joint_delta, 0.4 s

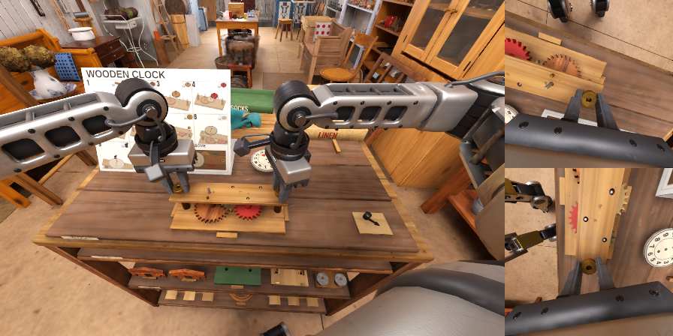R joints 82 57 -85 127 -95 91 166, 345 -198 114, 0 0 -100, 99 -10 0, 25. L joints 85 16 -87 89 -95 91 53, 446 17 115, 0 0 -100, 34 94 0, 25. Torso joints 429. Base. Head -23 45. Camera 115 -31 465, 65 -27 -71, -39 -92 0

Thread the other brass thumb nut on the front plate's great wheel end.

R500501500501500500500491 L507501491499508493017475 B500500500 E501500
